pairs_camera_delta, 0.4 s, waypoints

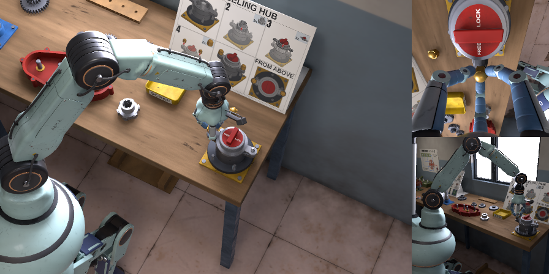R 16 -26 1963, -2 47 88, -86 45 -26, 20, tips 0 -18 146, 16 9 146, -15 9 146. Base. Camera 1834, 1 -47 -88

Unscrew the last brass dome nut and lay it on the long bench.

position x=+0 y=-1 z=-2 rotation rx=+0.3 ry=-16.8 rz=-31.4 grip=-19 thumb thumb_x=+0 thumb_y=+23 thumb_z=-12 index index_x=-27 index_y=-16 index_z=-18 middle middle_x=+26 middle_y=-15 middle_z=-18 | base forward=+0 left=+0 turn_left=+0.0
